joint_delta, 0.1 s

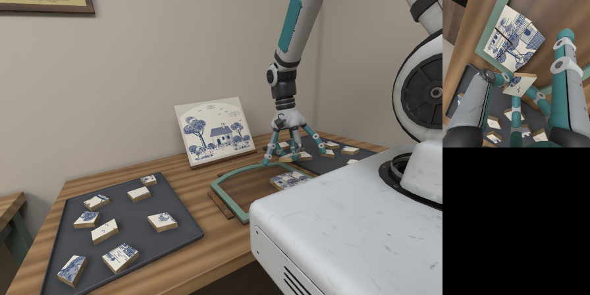R joints 17 24 117 -6 48 6, 459 -139 75, -18 -3 -98, 94 -32 -16, 35, tips 0 -25 146, 99 -32 141, 16 21 146, -15 20 146, -89 -29 145. Torso joints 692. Base. Camera -8 317 341, 86 -38 -34, -43 -90 -9

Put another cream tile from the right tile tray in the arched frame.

R483518480500520608485t500506497i501500499m497494497r504497498l500500500 B500500500
